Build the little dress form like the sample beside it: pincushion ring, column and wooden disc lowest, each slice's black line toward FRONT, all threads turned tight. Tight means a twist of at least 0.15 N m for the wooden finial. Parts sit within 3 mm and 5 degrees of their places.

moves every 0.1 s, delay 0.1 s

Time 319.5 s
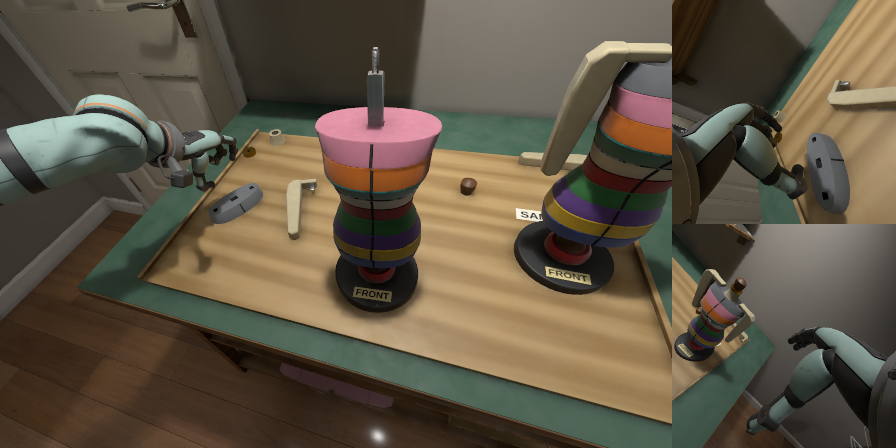C550 R608511263504598517522483596081t513480598i518598599m503599600e620521182 L439588361499598519461517409036t513494595i513427595m505464562e378539280 E518531

L500498499502475496500
L500498498503475496500
L500498498504475496500
L500499499503475496500e511511516
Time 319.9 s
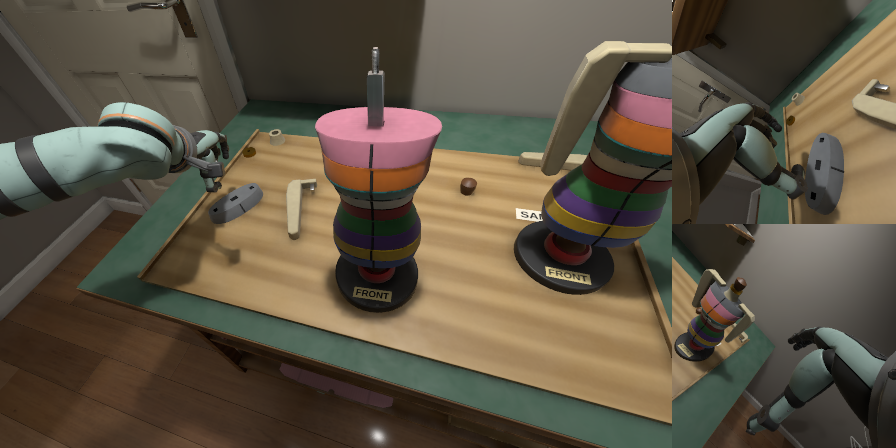C550 R608511263504598517522482596081t513480598i518598599m503599600e620521182 L439587361498598521494521402036t513494595i513427595m505464562e380543283 E518531

L500500499503475497500
L500500499504476498500
L500501499504477498500
L500502499504478498500
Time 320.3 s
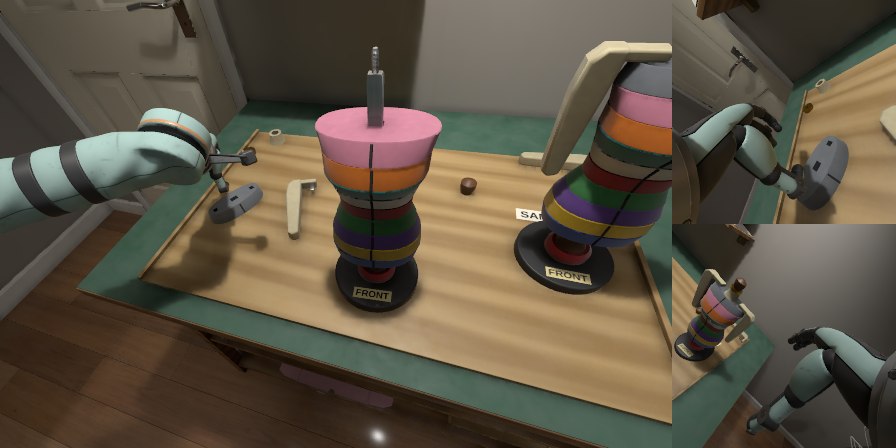C550 R608511263504598517522482596081t513480598i518598599m503599600e620521182 L439588361494597525536526410036t513494595i513427595m505464562e385548290 E518531

L500503499504481499500
L500503499503485500500
L500506499502491500500
L500507499501495500500
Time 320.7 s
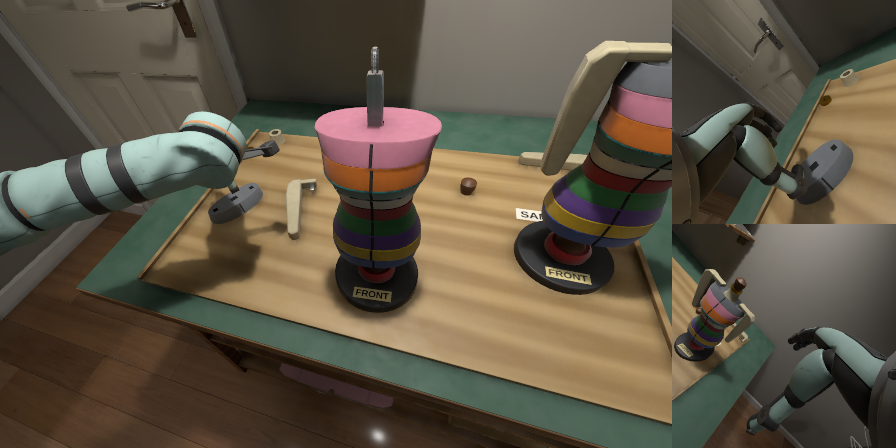C550 R608511263504598517522482596081t513480598i518598599m503599600e620521182 L439589361489595528558529424036t513494595i513427595m505464562e392553296 E518531

L499504499
hold
hold
Li501501501m500502500
Li504504503m500501503
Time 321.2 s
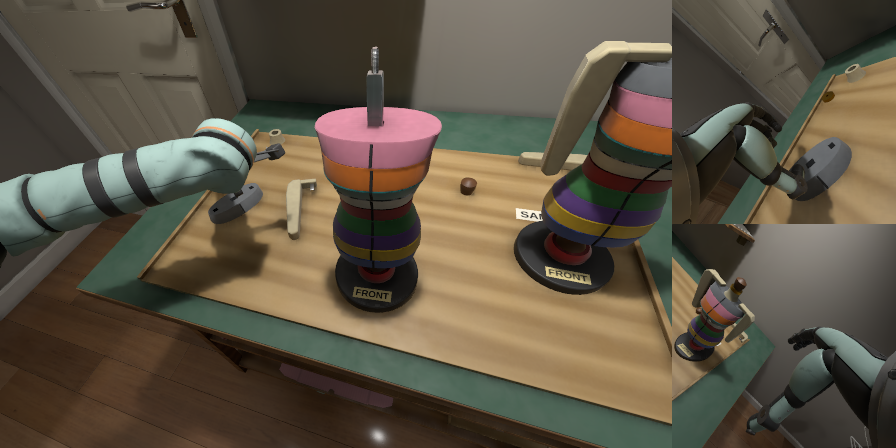C550 R608511263504598517522482596081t513480598i518598599m503599600e620521182 L440592361487595528563530428036t513494595i513427595m505464562e393554297 E518531

Lm499498506
Li503504503m499498506
Li501504502m499498506
Li501504502m500497506
